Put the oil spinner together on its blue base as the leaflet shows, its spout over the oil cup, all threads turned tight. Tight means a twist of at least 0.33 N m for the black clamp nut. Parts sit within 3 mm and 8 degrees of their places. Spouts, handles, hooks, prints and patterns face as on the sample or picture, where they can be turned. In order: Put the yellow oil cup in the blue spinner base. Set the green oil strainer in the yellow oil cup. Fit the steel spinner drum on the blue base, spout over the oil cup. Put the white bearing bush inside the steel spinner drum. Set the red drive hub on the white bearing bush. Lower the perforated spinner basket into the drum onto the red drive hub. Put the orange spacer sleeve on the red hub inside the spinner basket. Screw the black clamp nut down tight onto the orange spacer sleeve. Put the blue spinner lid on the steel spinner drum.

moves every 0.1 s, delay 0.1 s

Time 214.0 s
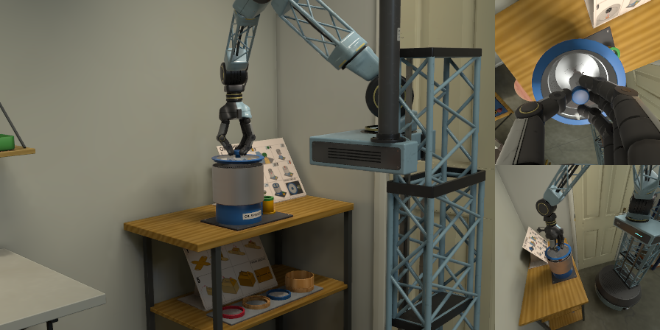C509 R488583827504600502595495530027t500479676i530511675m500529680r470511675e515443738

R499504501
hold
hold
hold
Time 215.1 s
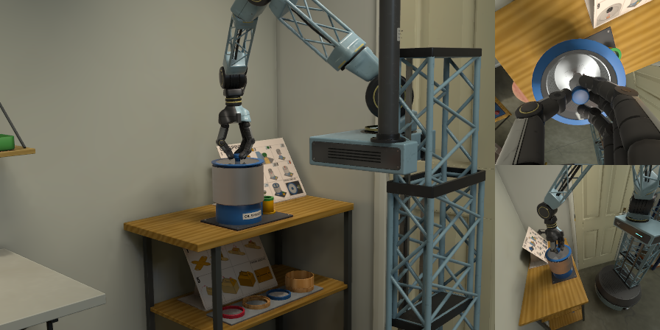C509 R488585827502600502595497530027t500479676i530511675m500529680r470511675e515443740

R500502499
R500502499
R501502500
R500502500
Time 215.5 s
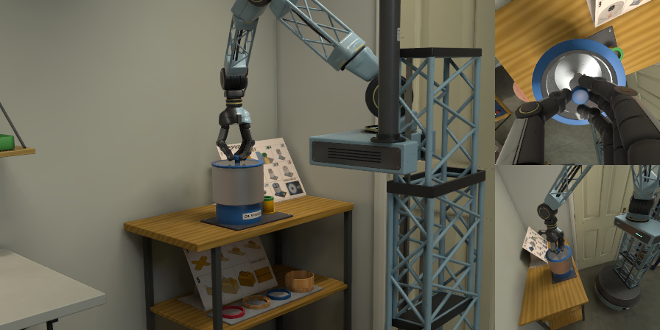C509 R488586827502600502595497530027t500479676i530510675m500529680r470510675e515444740

R500502500
R500502501
R501502501
R500499500
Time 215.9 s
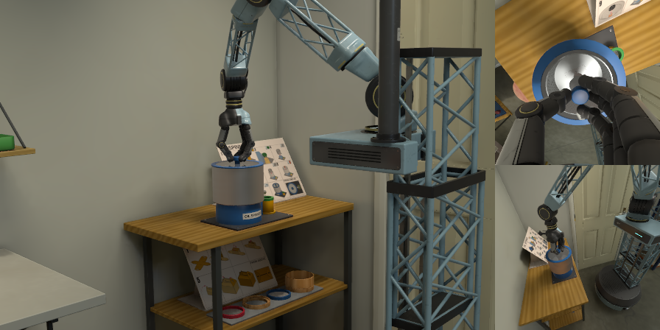C509 R488587827502600502595497530027t500479676i530510675m500529680r470510675e514444741

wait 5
Rt500508498m500485496
R501499500t500501500m500498500
Rt500499500i500501500m500501500r500501500
hold
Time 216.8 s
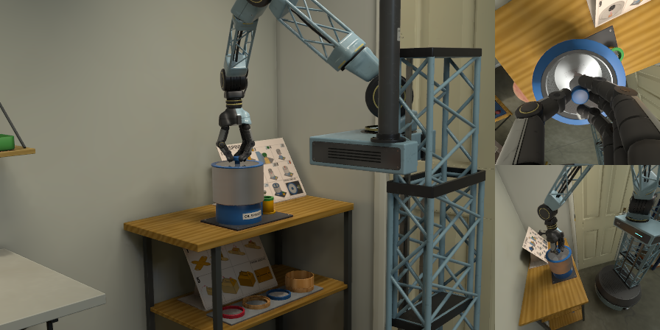C509 R488587827502600502595497530030t500477677i530510675m500531680r470510675e515444741

Rt500499499i500502500m500500499r500502500
Ri500502500m500501499r500502500
Rt500496499i500505500m500504499r500505500
Rt500491500i500514502m500506499r500513502
Rt500489500i500518503m500507499r500517503
Ri500516502r500516502
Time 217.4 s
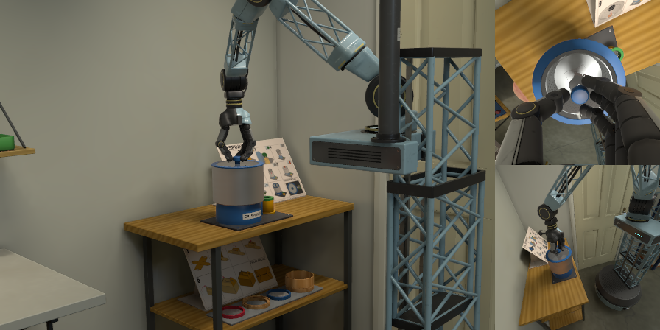C509 R488587827502600502595497530043t500470676i530522677m500536679r470522676e515444741

Ri500511501m500501499r500511501
Rm500498500
R500497500m500497500
R500492500m500497500
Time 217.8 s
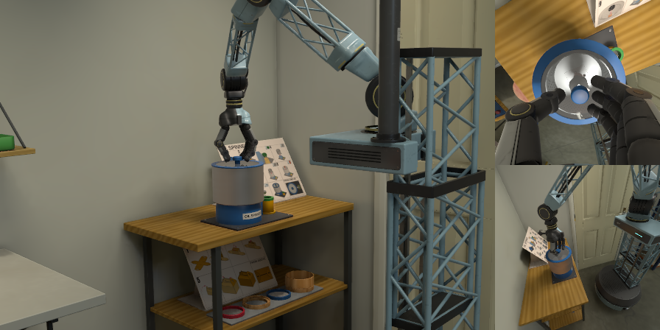C509 R488586827502600502595497530048t500465676i530532678m500536678r470532678e515444741

R500484500m500497500
R500476500
R500466500m500498500
R500459500
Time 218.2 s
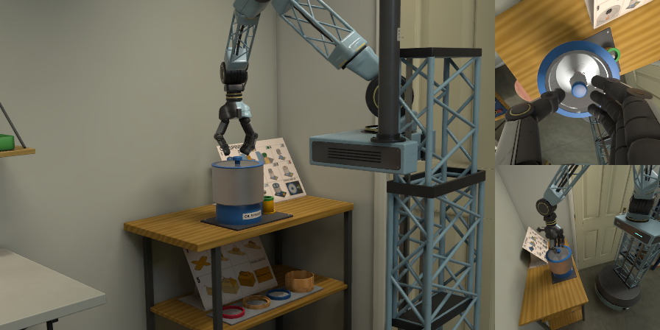C509 R488577827502600502595497530045t500465676i530533678m500534678r470532678e518439738

R501456500
R501459500
R500468500
R500478500
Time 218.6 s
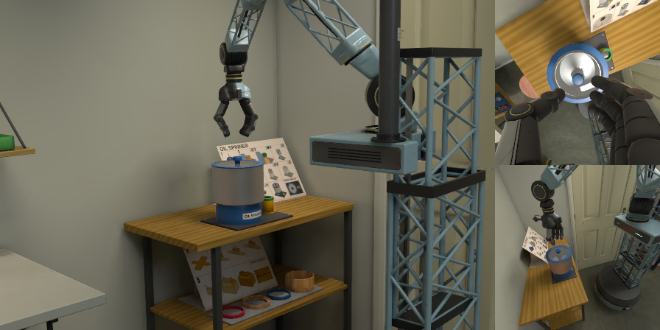C509 R488560827502600502595497530045t500465676i530533678m500533678r470532678e525432733

R500488500
R499494500
hold
hold
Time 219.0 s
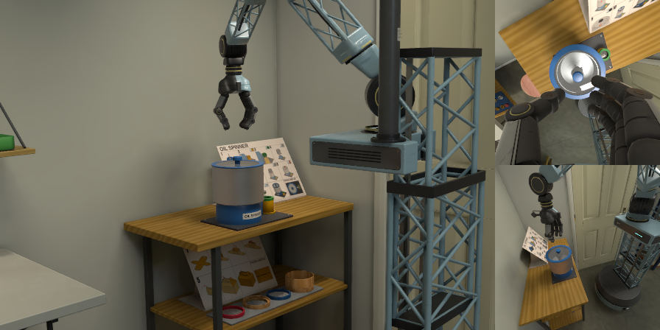C509 R488557827502600502595497530045t500465676i530533678m500533678r470532678e526431733

hold
hold
hold
hold
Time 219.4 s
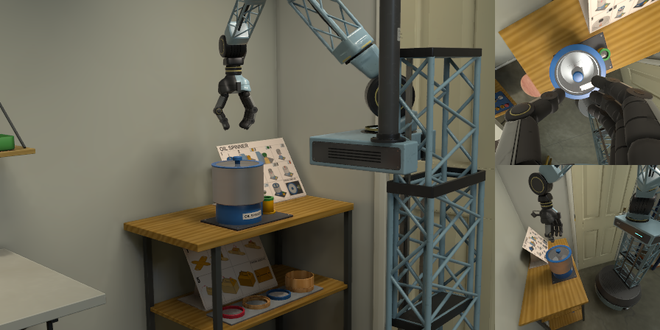C509 R488557827502600502595497530045t500465676i530533678m500533678r470532678e526431733

hold
hold
hold
hold
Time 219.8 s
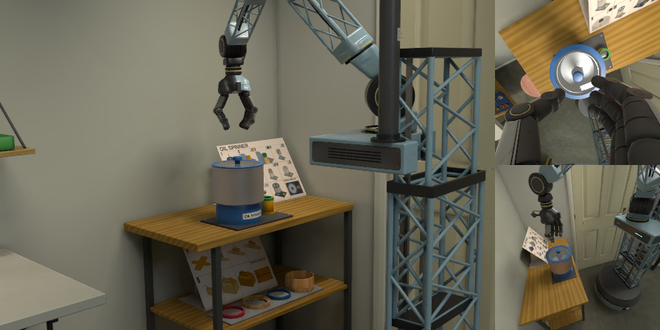C509 R488557827502600502595497530045t500465676i530533678m500533678r470532678e526431733

done
